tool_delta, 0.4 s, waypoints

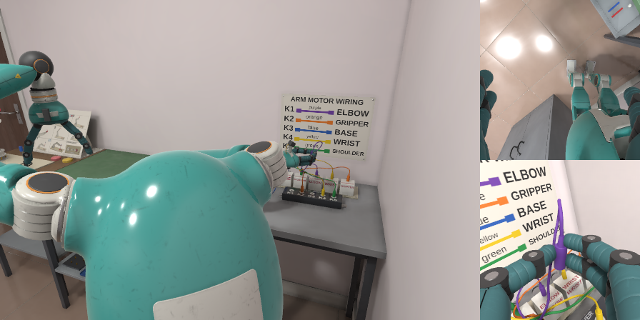R 284 405 1106, 87 -2 49, 48 20 -85, 5, tips 0 -11 144, 12 11 146, -12 11 146. L -510 274 763, 0 100 0, 91 0 42, 126, tips 0 75 145, 12 -74 147, -12 -74 147. Base. Camera 1453, 0 36 93, 100 1 0

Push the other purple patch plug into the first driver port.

R441480457545490478495t500523487i500481491m500480491 L500500500 B500500500
